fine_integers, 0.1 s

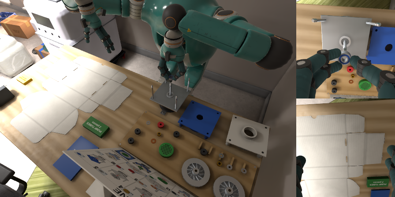R 438 -220 957, 0 0 -100, 0 100 0, 126, tips 0 -75 146, 12 74 147, -12 74 147. L 423 148 917, 1 0 -100, -1 100 0, 12, tips 0 15 146, 12 -15 147, -12 -13 146. Base. Camera 891 386 1406, -51 -40 -77, -55 83 -7
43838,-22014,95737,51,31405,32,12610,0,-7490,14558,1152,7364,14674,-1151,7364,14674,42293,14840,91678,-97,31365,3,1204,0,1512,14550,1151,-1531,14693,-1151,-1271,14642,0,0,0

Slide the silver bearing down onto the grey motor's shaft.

43840,-22006,95718,51,31407,35,12610,0,-7487,14559,1151,7360,14675,-1152,7360,14675,42375,14880,91578,-98,31444,-56,0,0,412,14050,1152,-531,14293,-1151,-571,14342,-14,0,0
